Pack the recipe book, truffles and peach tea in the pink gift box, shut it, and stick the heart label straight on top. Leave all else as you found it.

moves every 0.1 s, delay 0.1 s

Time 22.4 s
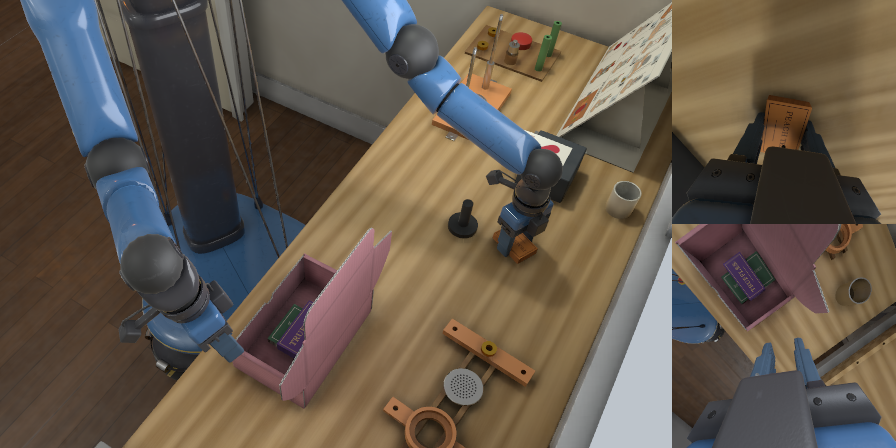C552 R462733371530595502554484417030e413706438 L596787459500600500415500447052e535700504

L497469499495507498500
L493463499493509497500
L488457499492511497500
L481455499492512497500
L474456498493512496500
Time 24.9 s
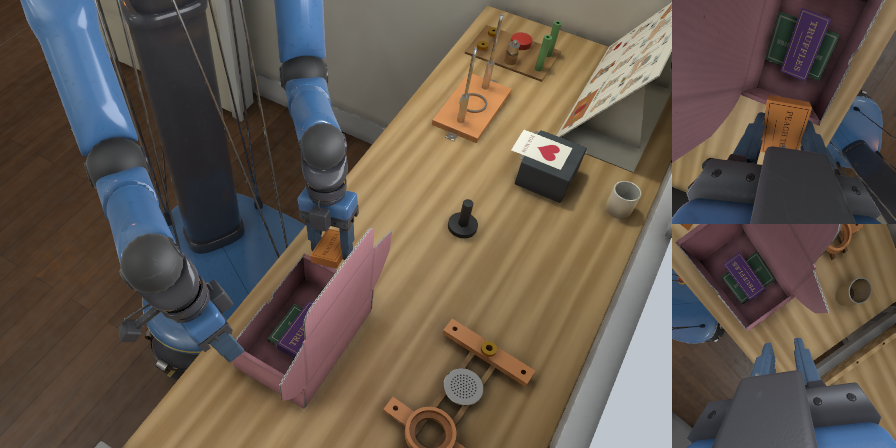C552 R462733371530595502554484417030e413706438 L497759429506599484409512541052e485723513

L477511460509508503500
L482506459509508503500
L487501465506506502500
L492498476504502502500
L497497488
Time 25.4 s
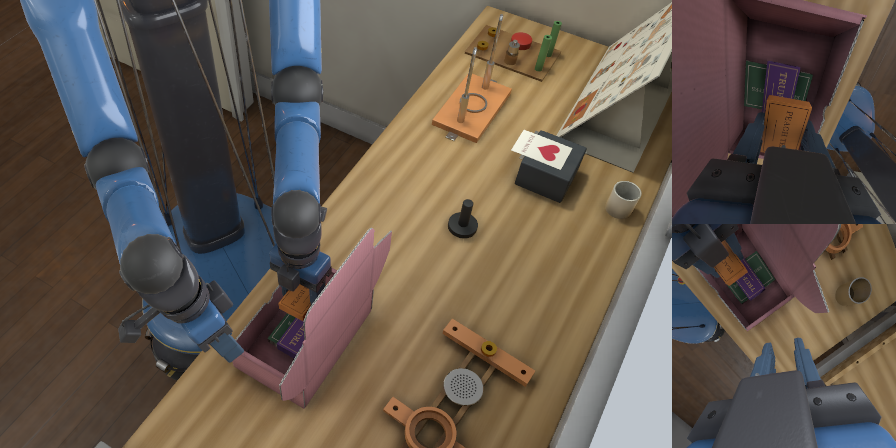C552 R462733371530595502554484417030e413706438 L487764410501600498415502553052e484711491

L500497496
L500499500500500500500
hold
hold
L502506499
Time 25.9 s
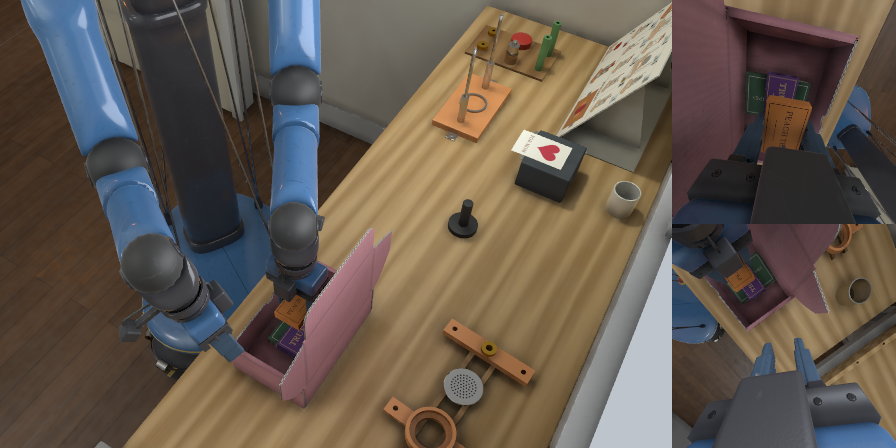C552 R462733371530595502554484417030e413706438 L486763407500600500415500553052e484708486

L504514498
L505521497
L505526497499500500500
L503523499
L501517500
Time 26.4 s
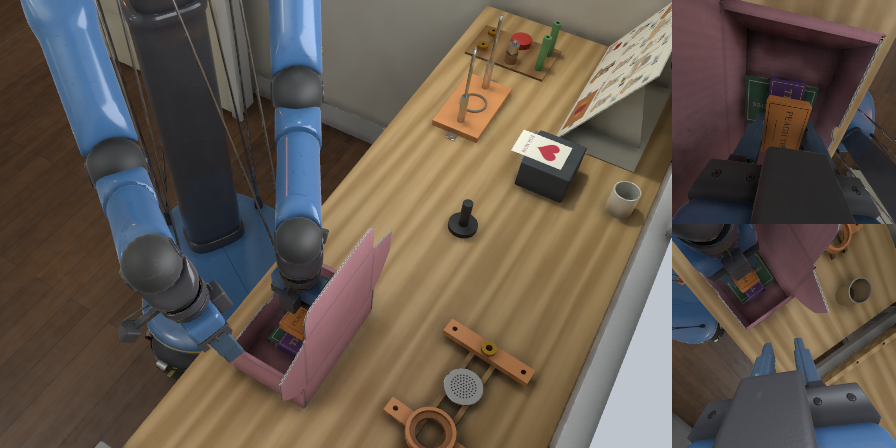C552 R462733371530595502554484417030e413706438 L488772405500600500415500553052e485707485

L500512500
L499509500500500500515
L499505500
L500501500
hold
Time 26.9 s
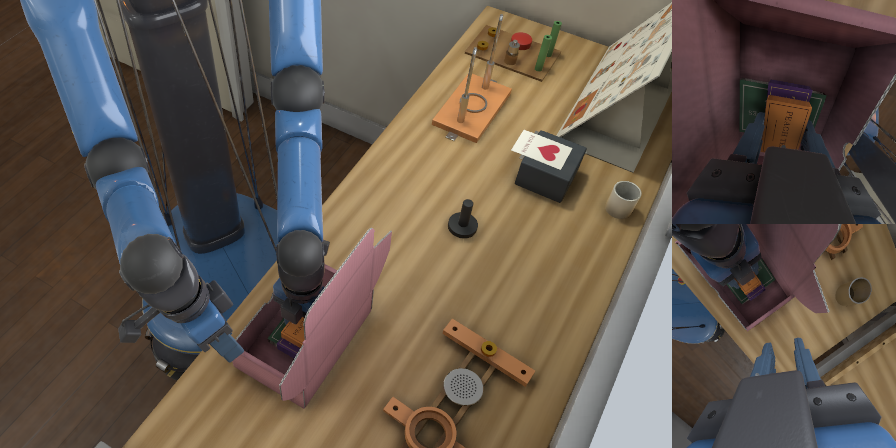C552 R462733371530595502554484417030e413706438 L488779405500600500415500553056e485706484

L500498501
L500492500
L500486501500500500464
L501483504
L504482510
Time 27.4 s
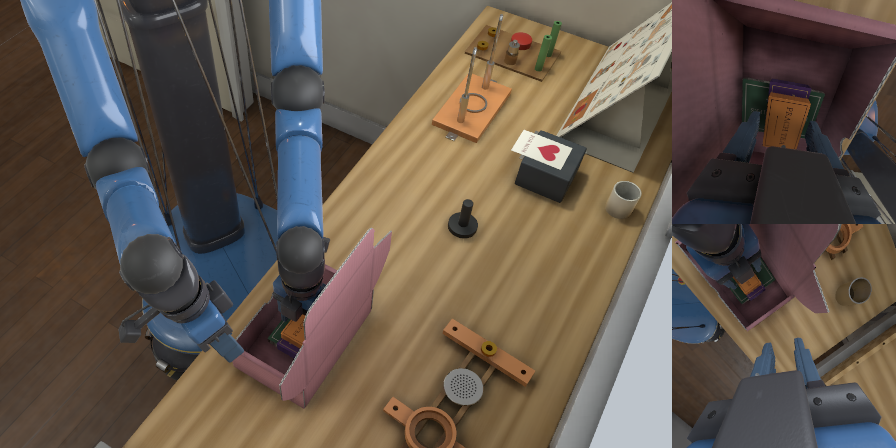C552 R462733371530595502554484417030e413706438 L488775405500600500415500553067e485707486

L510482523501500500500
L515483535501501500500
L520484542499503499500
L523484544497506499500
L525484543495507499500
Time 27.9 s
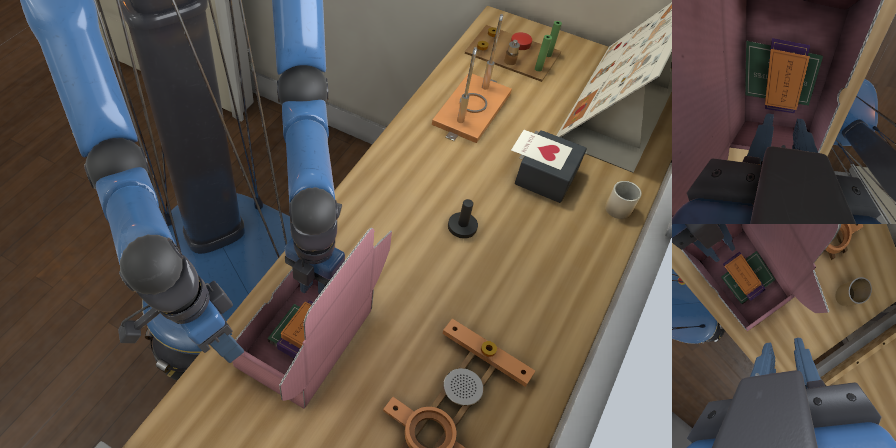C552 R462733371530595502554484417030e413706438 L495766419501600499416501555031e487716499

L527484541494508499500
L531485538493508499500
L534485535493508499500
L536486528493507499500
L538487520493506500500
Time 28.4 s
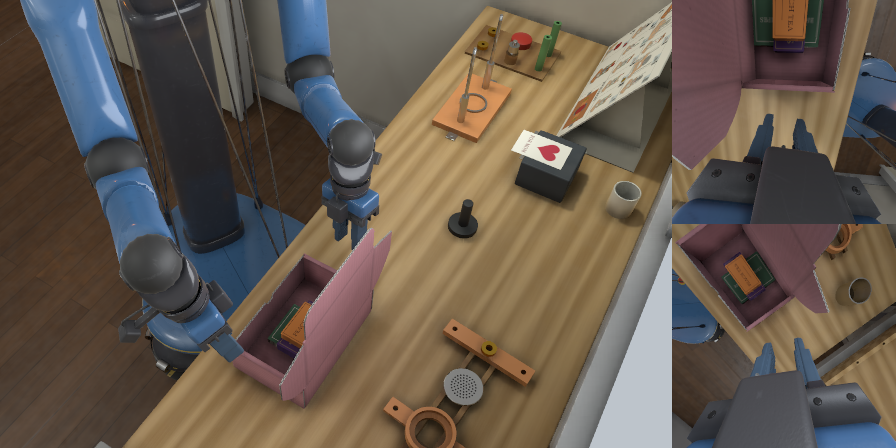C552 R462733371530595502554484417030e413706438 L513756443501599485426511567031e489726524

L540489510494506500500
L540491499494506499500
L542492486492506499500
L543493477492506499500
L541493473492506499500
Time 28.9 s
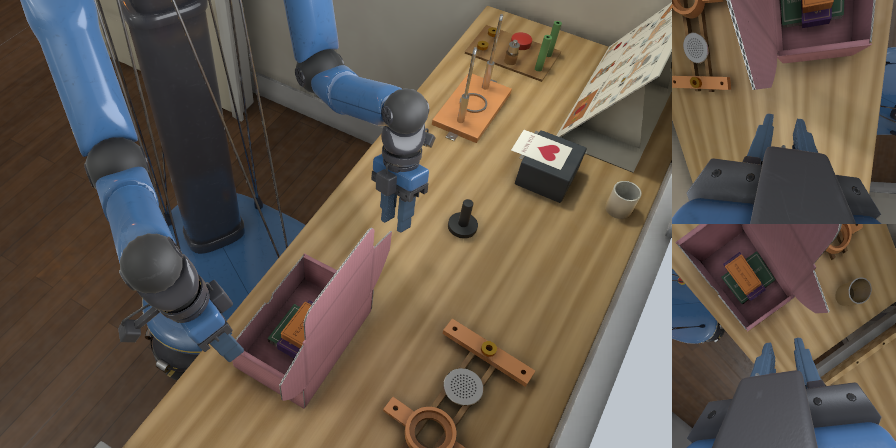C552 R462733371530595502554484417030e413706438 L535751442498596471435521573031e498724521

L537492474492506500500
L528493482493504500500
L518494490496502499500
L508497496498501499500
hold
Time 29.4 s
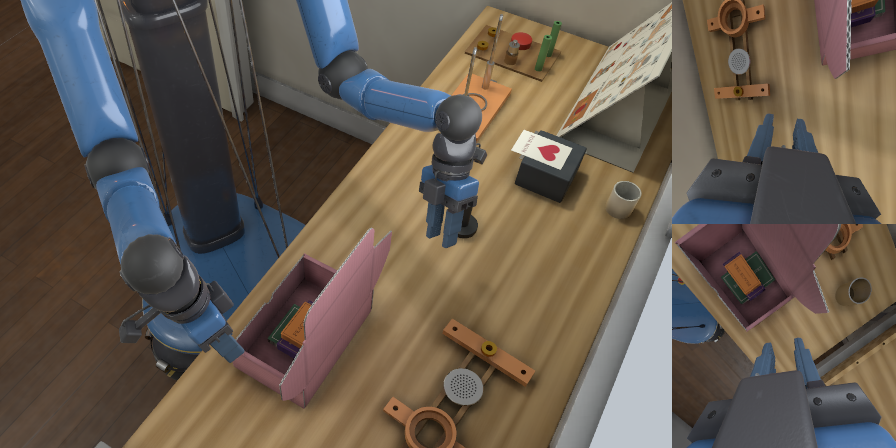C552 R462733371530595502554484417030e413706438 L551748432496592461441529575031e506720514

hold
hold
B500499500
B501494505
B502484514
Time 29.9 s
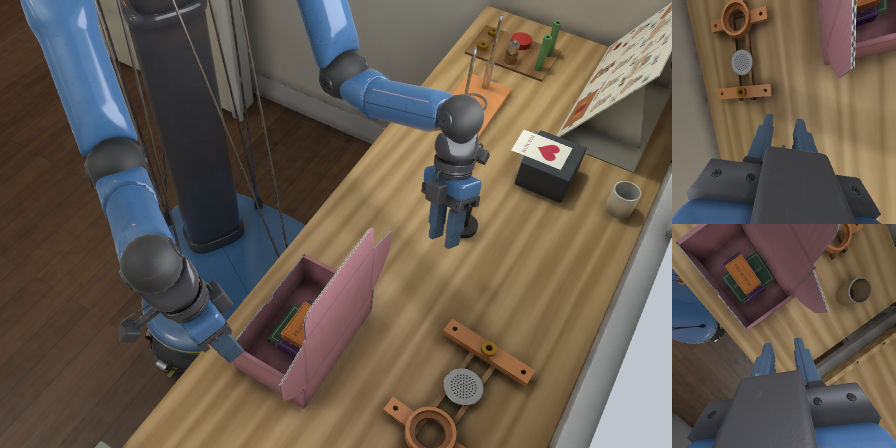C552 R462733371530595502554484417030e413706438 L551748432496592460441530575031e506720514

B502473524
B503462532
B505453540
B506447546
B507443550
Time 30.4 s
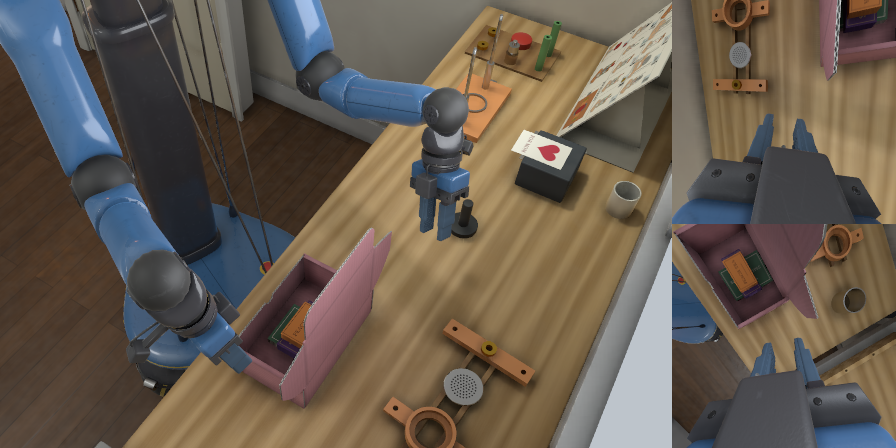C552 R465733365530595505564484425030e409706428 L546748436501592460432530567031e494720513

B508440552
B508440553
B507442552
B506445549
B506450544
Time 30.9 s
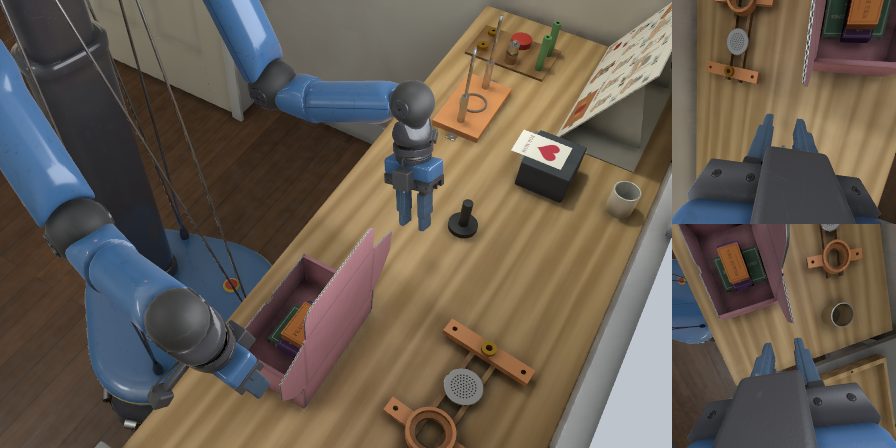C552 R473733355528595512579484440030e405706402 L537748442510592461419530551031e467720505

B505458537
B503467529
B502477521
B501489511
hold
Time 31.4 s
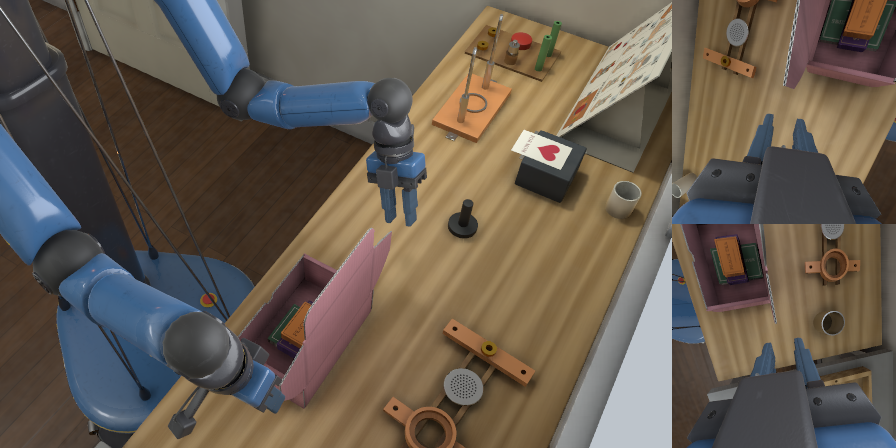C552 R478733350527595515584484448030e405706391 L532748443513592463415530543031e457720500

hold
hold
hold
hold
hold
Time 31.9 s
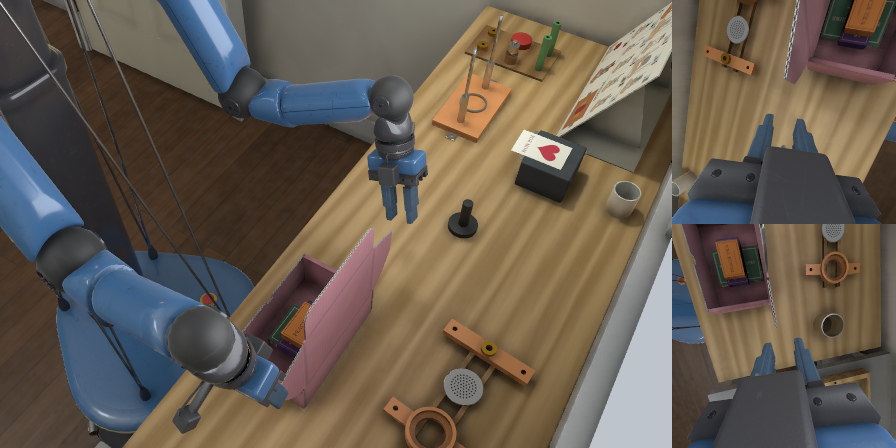C552 R478733352527595514584484448030e405706391 L533748445513592462415530543031e457720500

hold
hold
hold
hold
R500503501501500501500 L499498498501501502500
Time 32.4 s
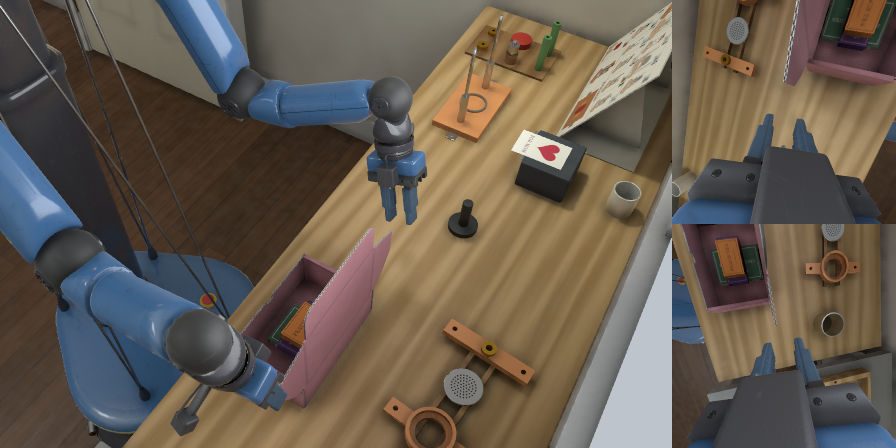C552 R478733351527595514584484448030e405706391 L533748444513592462415530543031e457720500

R500508503502500503500 L497497495502501504500
R501515505503500505500 L496495490504502507500
R501519507505500506500 L495493487506504510500
R503518509505501506500 L495491485507505512500
R505513511504501506500 L493491484507504513500
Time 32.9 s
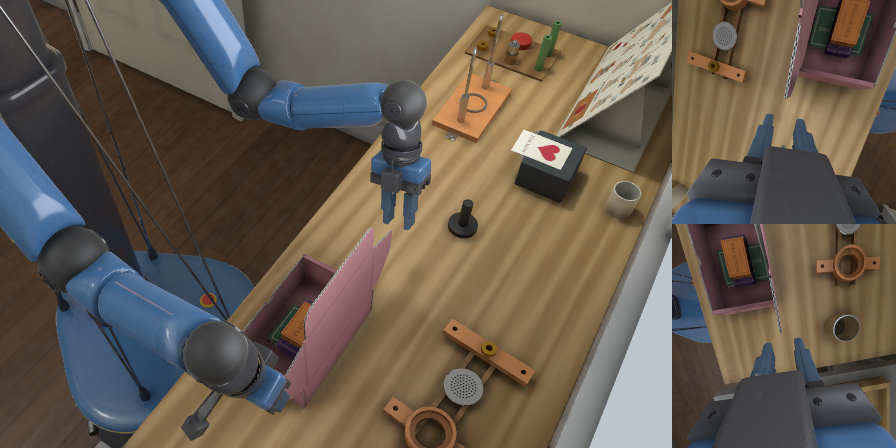C552 R478740354519596520585494447030e407705391 L531745440500595469414516548031e463716495

R507506514 L490493483505503510500
R509501517501500501500 L489496484503502506500
R509500519 L487499482502501503500
R510499518 L487499481
R508500514 L489499483
